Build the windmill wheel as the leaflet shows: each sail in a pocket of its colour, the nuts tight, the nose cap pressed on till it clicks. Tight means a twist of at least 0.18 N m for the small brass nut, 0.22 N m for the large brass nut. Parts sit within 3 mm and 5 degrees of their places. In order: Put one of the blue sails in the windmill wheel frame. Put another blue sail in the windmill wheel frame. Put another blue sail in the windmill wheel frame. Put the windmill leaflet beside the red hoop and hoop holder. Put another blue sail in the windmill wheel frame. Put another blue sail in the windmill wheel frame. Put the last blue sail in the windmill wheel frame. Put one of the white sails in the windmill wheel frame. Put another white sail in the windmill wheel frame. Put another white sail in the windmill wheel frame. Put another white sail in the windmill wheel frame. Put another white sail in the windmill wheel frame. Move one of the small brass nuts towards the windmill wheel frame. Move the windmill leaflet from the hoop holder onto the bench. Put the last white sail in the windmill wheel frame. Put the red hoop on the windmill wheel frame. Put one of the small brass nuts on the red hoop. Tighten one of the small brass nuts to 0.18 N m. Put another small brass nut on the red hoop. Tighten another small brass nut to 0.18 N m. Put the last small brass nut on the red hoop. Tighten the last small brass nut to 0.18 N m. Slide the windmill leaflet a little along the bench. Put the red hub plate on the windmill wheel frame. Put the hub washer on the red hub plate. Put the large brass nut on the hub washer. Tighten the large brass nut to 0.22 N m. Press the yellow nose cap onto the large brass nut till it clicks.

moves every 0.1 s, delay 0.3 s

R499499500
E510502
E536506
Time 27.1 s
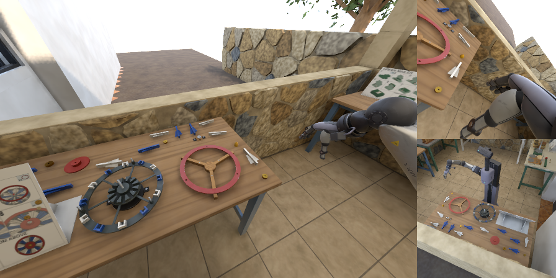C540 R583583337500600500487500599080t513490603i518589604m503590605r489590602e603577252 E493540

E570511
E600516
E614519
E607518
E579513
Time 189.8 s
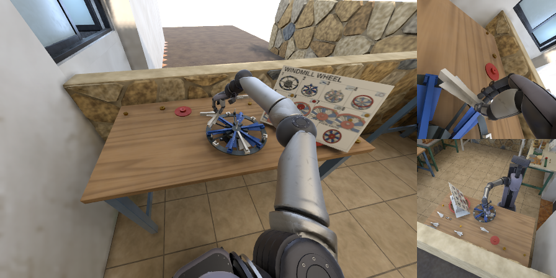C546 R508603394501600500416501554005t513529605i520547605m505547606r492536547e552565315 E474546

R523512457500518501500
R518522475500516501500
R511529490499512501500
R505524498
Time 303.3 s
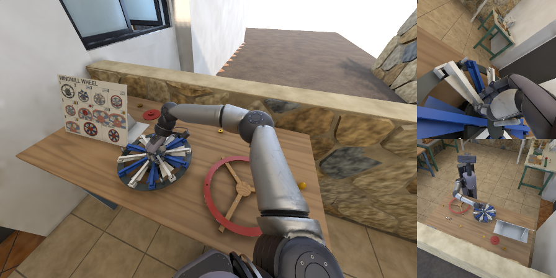C546 R446617331500600496427497432005t513529605i519547605m504546605r491536547e527563319 E474546

hold
Rt500507498i500497499m500496498
Rt501500500i500499500m500499500
Rt500498500i500502500m500502500
Rt500497500i500503500m500503500
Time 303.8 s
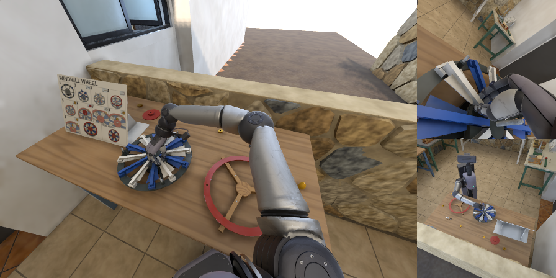C546 R446618331500600496427497432005t513528605i519547605m505546605r491536547e527564319 E474546

Rt500497500i500504500m500504500
Rt500497500i500505500m500506500r500499502
Rt500499500m500506500r500499504
Rm501507500r500500505
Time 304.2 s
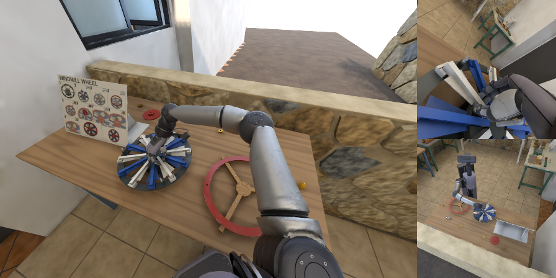C546 R446618331500600496427497432011t512525605i520550605m505549605r491536547e527564319 E474546

Rr500499505
Rm501506501r500499504
Rr500499503
Rm500505502
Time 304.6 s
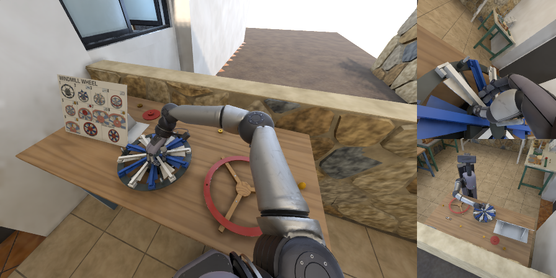C546 R446618331500600496427497432016t512524605i520554605m505553604r491535552e527564319 E474546

Rr500500501
hold
R498496499
R498488499m500504502
R498478499m500504502
R499469499
R500470499m500498500
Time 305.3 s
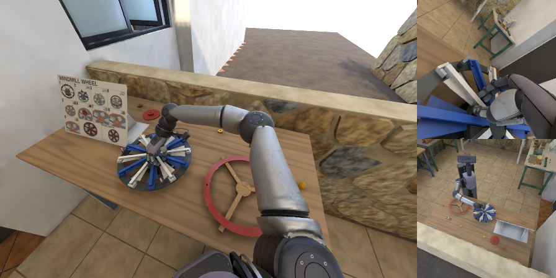C546 R446617331500600496427497432017t513524605i520554605m505555605r491534555e527563319 E474546

R500480499m500497499e501496499
Rm500497499e500499500
Rm500498499
hold
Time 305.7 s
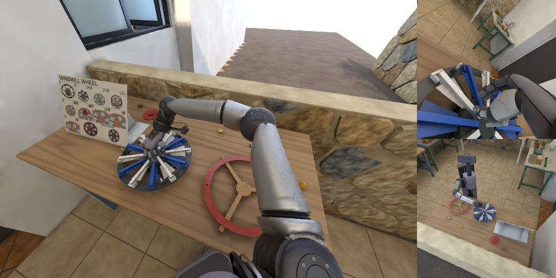C546 R446609331500600496427497432018t512524605i520554605m505557606r491534555e527560318 E474546

hold
B500500499
B496501492
B488504480
B479507465
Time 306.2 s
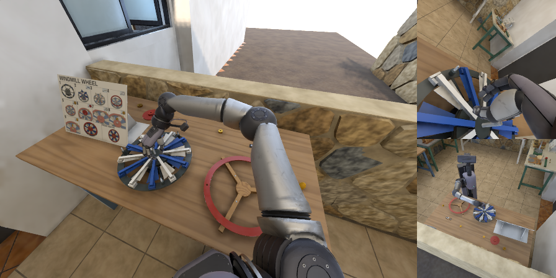C546 R446608331500600496427497432017t512524605i520554605m505554605r491534555e527560318 E474546

B472510451
B465513440
B460515431
B458516425
